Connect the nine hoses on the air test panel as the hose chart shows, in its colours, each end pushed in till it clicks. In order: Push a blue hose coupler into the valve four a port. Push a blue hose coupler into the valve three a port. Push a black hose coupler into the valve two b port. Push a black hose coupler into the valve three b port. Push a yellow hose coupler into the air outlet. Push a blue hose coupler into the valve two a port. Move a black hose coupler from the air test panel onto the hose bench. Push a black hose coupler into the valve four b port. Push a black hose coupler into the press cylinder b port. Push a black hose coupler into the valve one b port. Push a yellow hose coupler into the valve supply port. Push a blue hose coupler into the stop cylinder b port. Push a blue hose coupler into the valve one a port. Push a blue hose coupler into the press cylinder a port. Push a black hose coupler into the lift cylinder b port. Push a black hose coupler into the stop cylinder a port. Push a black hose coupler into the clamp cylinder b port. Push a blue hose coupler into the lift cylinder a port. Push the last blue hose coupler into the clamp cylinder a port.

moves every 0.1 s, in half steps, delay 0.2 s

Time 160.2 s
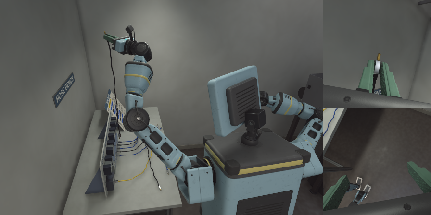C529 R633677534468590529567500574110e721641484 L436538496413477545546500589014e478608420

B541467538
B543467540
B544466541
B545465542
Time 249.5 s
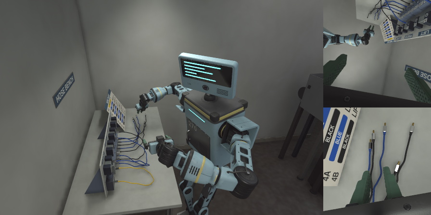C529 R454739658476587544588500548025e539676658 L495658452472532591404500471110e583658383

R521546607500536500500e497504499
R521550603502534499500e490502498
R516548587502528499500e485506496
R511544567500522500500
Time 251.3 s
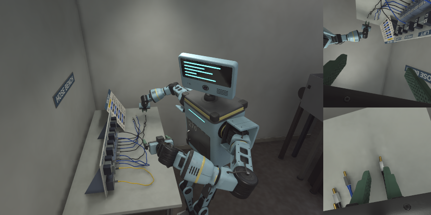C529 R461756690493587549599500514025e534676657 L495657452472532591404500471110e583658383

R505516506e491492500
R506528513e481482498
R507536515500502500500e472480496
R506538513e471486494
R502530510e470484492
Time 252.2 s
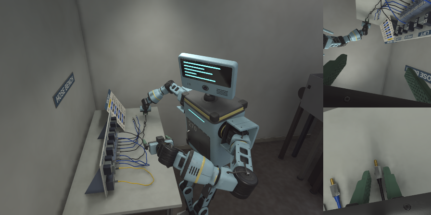C529 R462768694493587549599500513025e524671654 L495657452472532591404500471110e583658383

R498506501
R500502500
hold
R500500500500500500475
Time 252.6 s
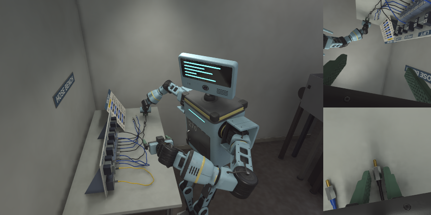C529 R462770694493587549599500513025e522670654 L495657452472532591404500471110e583658383

hold
R500500500
hold
hold
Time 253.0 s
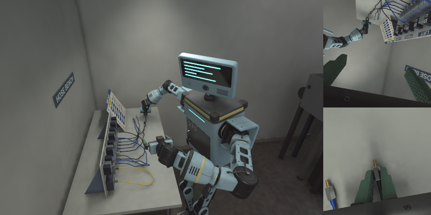C529 R462769694493587549599500513014e522670654 L495657452472532591404500471110e583658383

hold
R500494491500498500500
R499488478500496500500e518496505
R499476461500490500500e524488509 Le500496500
R497464440499486498500e529482511
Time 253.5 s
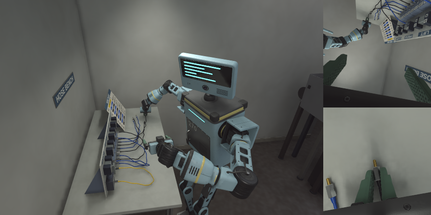C529 R462768691492587549599501516014e524670654 L495657452472532591404499471110e583658383

R497456422499480498500
R488448402497474499500
R488450393497472499500
R488452387497472499500
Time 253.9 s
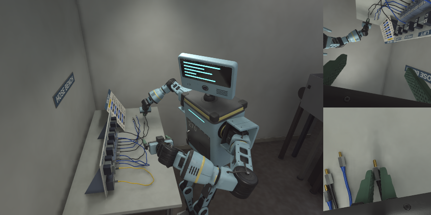C529 R461759676486587547596500529014e532667657 L495657452472532591404499471110e583657383

R488452382497472497500e510502502
R489452382497472497500
R489452382497472497500
R490450383497472497500
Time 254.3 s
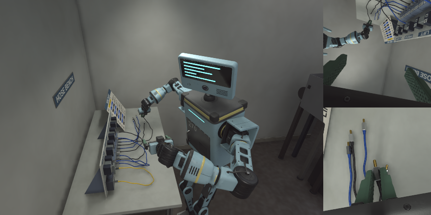C529 R458749651477588541587500549014e534667657 L495658452472532591404500471110e583658383

R492452383497474497500
R493452384497476497500
R495452383499476498500
R495450383499476498500
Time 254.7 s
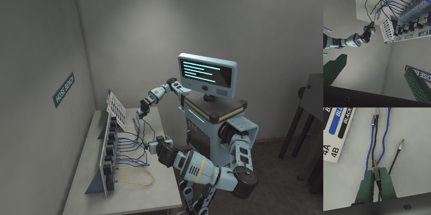C529 R456738625472590534576500565014e527665656 L495657452472532591404500471110e583657383

R494452382499478498500
R492452383499478498500
R493456384500476500500
R494458382500474500500e418482447
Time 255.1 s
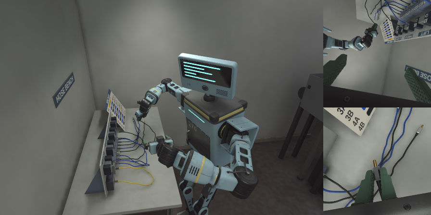C529 R454726596466590527562499578014e512665649 L495657452472532591404500471110e583657383

R493460380500474500500e415478436
R490462379501474502500e418476428
R490474377501472502500e421482420
R483474373500468504500e428480414
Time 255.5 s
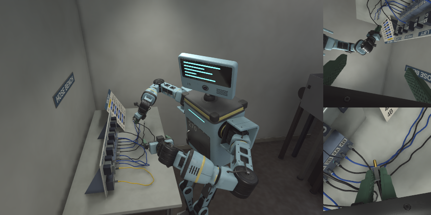C529 R452718570461590521545499589014e494661636 L495657452472532591404500471110e583657383

R480486375500464504500e436484408
R475492375500462504500
R469504376500460504500
R463516381500460504500
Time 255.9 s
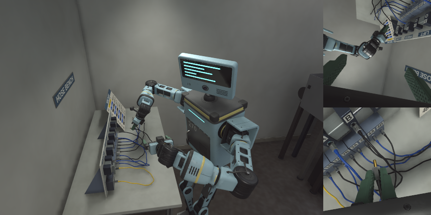C529 R447715543454588510520499598014e480657617 L495657452472532591404500471110e583657383

R455526393498462505500
R452532410498464505500
R455534435499472503500
R462528460499482503500
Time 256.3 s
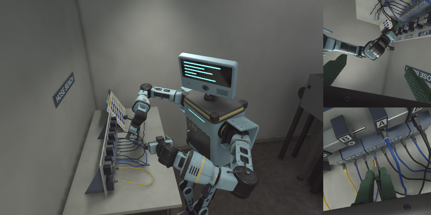C529 R439720523451587498495500600014e472659600 L495657452472532591404500471110e583657383

R470522478498488501500
R482514489498494501500
R491506495
hold
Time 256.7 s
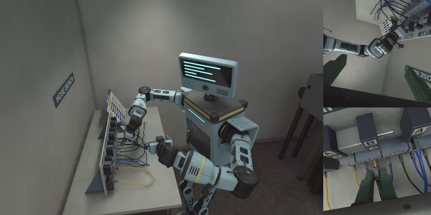C529 R433725517451587493486500599014e471662596 L495657452472532591404500471110e583657383

hold
R499500503
hold
R499502503
hold
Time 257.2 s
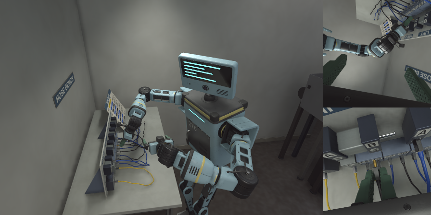C529 R432725517450587493486500599014e471662596 L495657452472532591404500471110e583657383

R501500502500498500500
hold
hold
hold
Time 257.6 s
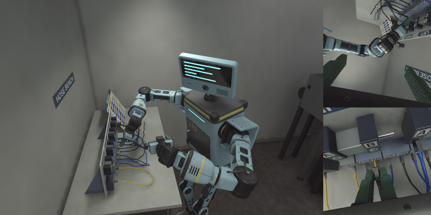C529 R432725517450587492485500599014e471662596 L495657452472532591404500471110e583657383

R493500499
R485500500e498492496
R481500502
R478500501
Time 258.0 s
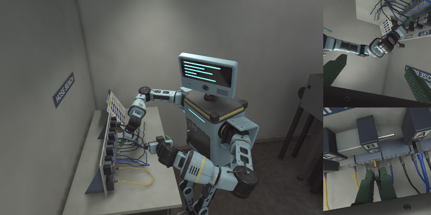C529 R431725517450587492485500599014e471662596 L495657452472532591404500471110e583657383

R478498499
R479500498
R481500498
R478498499499500503500
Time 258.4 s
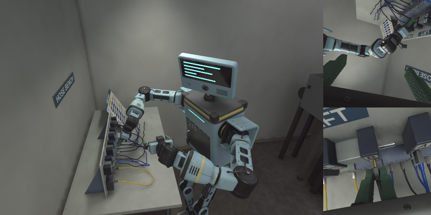C529 R427725517451587492484500599014e471661595 L495657452472532591404500471110e583657383

R473496499499502507500
R474496501499502507500
R471494500499502507500
R470494501
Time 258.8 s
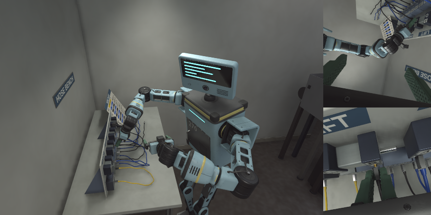C529 R425725517451587492485500599014e471662594 L496657452472532591404500471110e583657383

R477494502499502507500
R478496501
R490496502500500504500
R503498501500500500500
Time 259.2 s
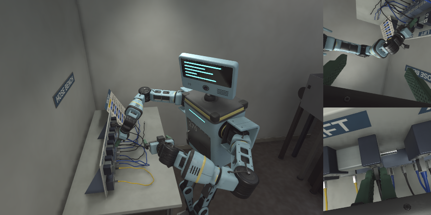C529 R424725517451587492485500599014e471662594 L496657452472532591404499471110e583657383

R505498502
hold
hold
R503498501
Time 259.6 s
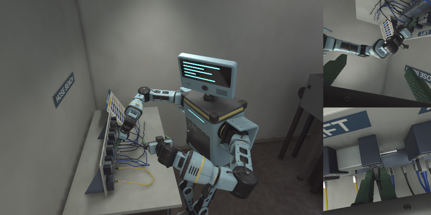C529 R424725517451587492485501599014e471662594 L495657452472532591404500471110e583657383

hold
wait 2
R503498501500500500511
R504498500
R505498502
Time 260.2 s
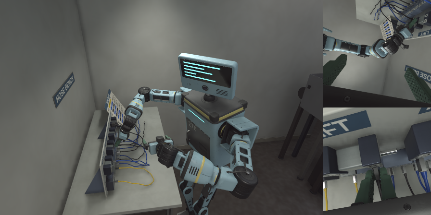C529 R424725517450586492485501599020e471662594 L495657452472532591404500471110e583657383

hold
hold
R507492501
R515478504
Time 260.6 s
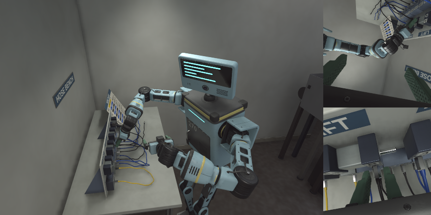C529 R425725517450586492485501599025e471662595 L495657452472532591404500471110e583657383

R524462518500508500500
R533454538502518499500
R537458567502530499500
R539470594500540500500
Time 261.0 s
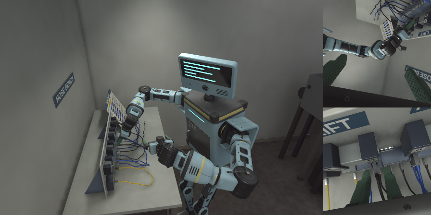C529 R428719519450586494489500599025e472658598 L495657452472532591404500471110e583657383

R535486614500546500500
R530500623500548500500
R529512625499546498500
R527520626501544497500
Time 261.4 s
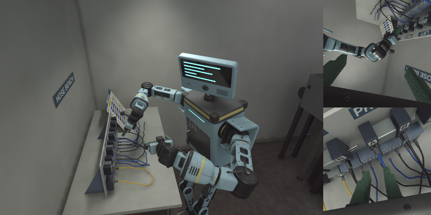C529 R437714540450586509518501598025e478658613 L495657452472532591404500471110e583657383

R527524626502542499500
R526526624502540499500
R526530623500538500500
R524534619500534500500
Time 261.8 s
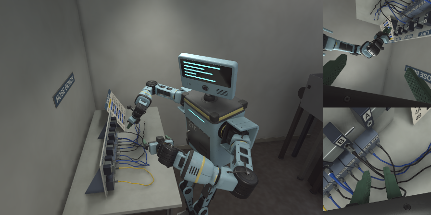C529 R443718567456587524548501588025e489661630 L495657452472531591404500471110e583657383

R522538620500534500500
R523538617500534500500
R522540615502536499500
R522542615501536497500
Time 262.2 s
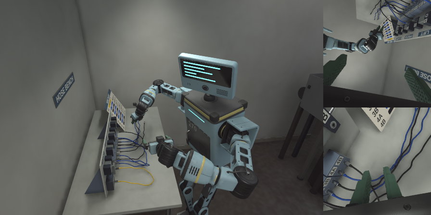C529 R449726596465587535572501570025e504664644 L495657452472532591404500471110e583657383

R522544615500536500500
R521544613500538500500
R521546613500540500500e548508524
R521550612500540500500e542510520
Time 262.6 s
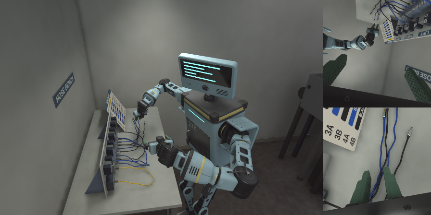C529 R453735618475587543586500550025e517665652 L495657452472532591404500471110e583657383

R521554607500540500500
R517552600500540500500
R520558586499534498500
R513550567500526500500
